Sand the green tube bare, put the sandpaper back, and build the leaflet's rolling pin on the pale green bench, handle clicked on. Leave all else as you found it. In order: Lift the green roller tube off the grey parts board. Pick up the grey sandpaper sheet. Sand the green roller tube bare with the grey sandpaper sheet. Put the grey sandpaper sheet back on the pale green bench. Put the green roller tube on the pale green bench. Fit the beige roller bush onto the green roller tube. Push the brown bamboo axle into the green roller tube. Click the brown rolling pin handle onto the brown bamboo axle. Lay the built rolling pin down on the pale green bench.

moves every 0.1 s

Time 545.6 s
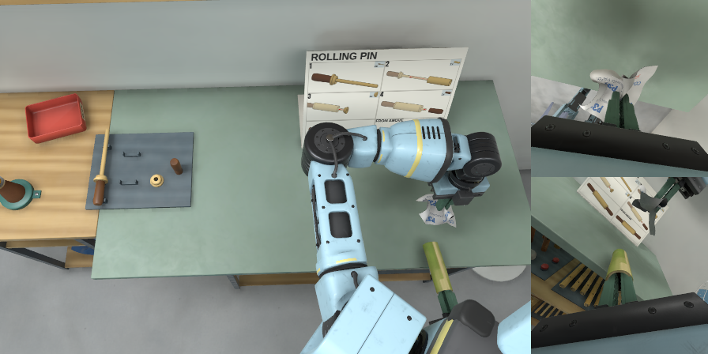C568 R615760286493520598558421520007e687730199 L608733327501598481600500508003e531678338

R497499526501498492500
R496499536501498489500
R494499541501498487500 L500500500
R494497541501497487500
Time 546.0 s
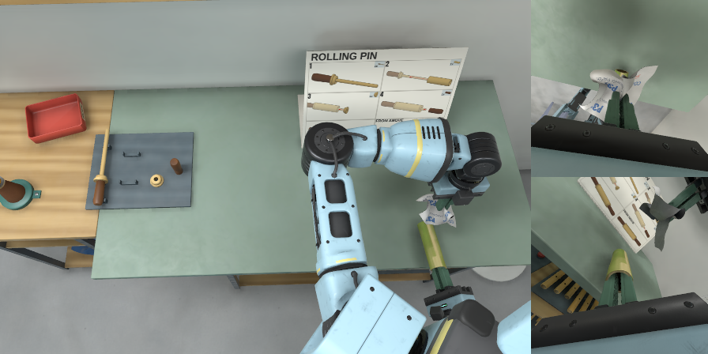C568 R613759301493519598544412520007e683728211 L608733327501598481600500508003e531678338

R495492535501497489500 L500499500
R497487527501498491500 L500501500
R498486516500499494500 L500509497
R499488507 L500519494
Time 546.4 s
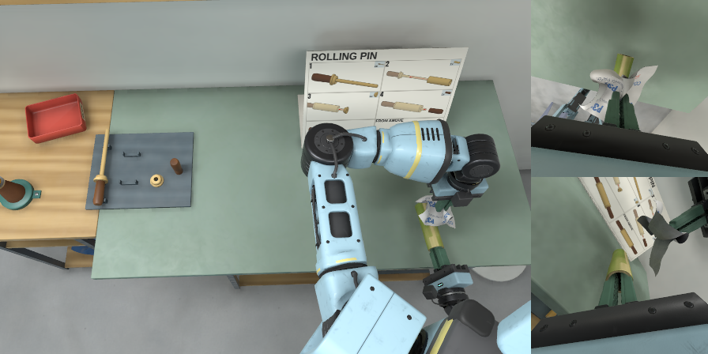C568 R612754311492520598533408521007e680723220 L608736326501598481600500508003e531679338

R500493501 L501527492
L501530491
L501529492
L501524493
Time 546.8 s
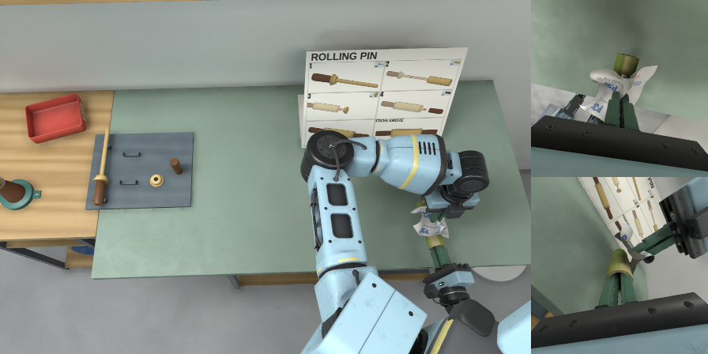C568 R612753312492520598533408521007e681723221 L609748323501598481600500508003e532685337

R500505500 L500519496
R500510500 L500515498e501503499
R499514500 L500517499e502504499
R500515501 L500518500e502506499
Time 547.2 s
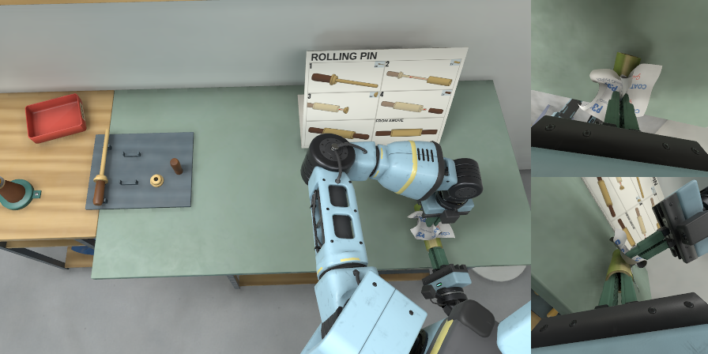C568 R612758311492520598533408521007e680724220 L609755322501598481600500507003e533687336

R499515500 L499519499
R500510500 L499515499
R500505501 L499509499
hold
